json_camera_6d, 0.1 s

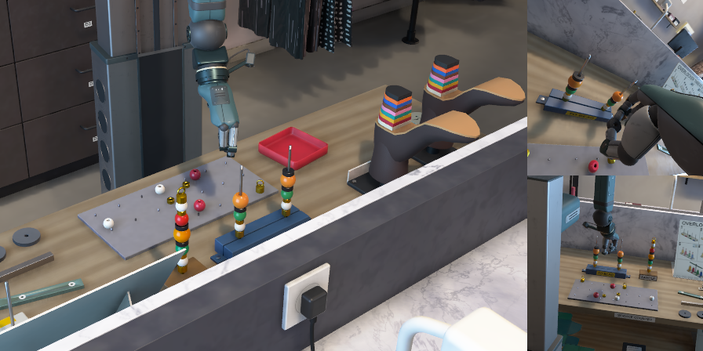R -71 -46 1733, 1 84 55, 20 54 -82, 9, tips 18 30 107, 18 63 108, 6 44 64. Base. Camera 1048, 4 -84 -54
{"arm": {"position": [-0.071, -0.046, 1.733], "rotation": [0.979, -0.118, 0.166, 0.204, 0.537, -0.819], "gripper": 0.009, "thumb": [0.018, 0.030, 0.107], "index": [0.018, 0.063, 0.108], "middle": [0.006, 0.044, 0.064]}, "base": [0.000, 0.000, 0.000]}

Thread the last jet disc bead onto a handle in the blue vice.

{"arm": {"position": [-0.060, -0.048, 1.681], "rotation": [0.980, -0.114, 0.160, 0.197, 0.537, -0.821], "gripper": 0.000, "thumb": [0.018, 0.034, 0.105], "index": [0.019, 0.057, 0.105], "middle": [0.006, 0.045, 0.062]}, "base": [0.000, 0.000, 0.000]}
